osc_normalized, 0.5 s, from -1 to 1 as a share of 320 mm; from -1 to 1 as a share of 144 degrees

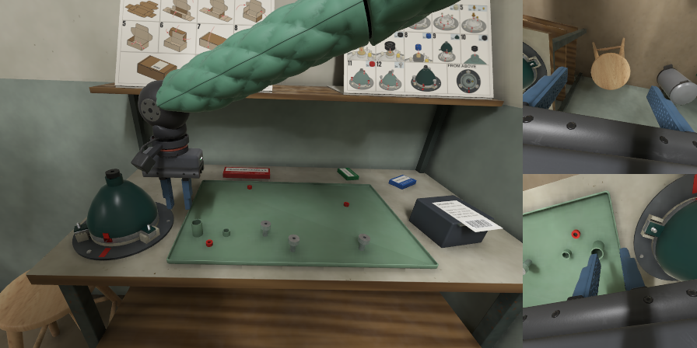R 699 -49 105, 0 0 -100, -2 100 0, 28. L 571 438 296, 0 0 -100, 0 100 0, 110. Base. Camera 256 -224 401, 90 -1 -44, 1 -100 3

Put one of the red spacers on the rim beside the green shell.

[-0.046, -0.179, -0.167, 0.000, 0.000, 0.000, 0.49, -0.001, -0.002, 0.001, 0.000, 0.000, 0.000, -1.00, 0.000, 0.000, 0.000]
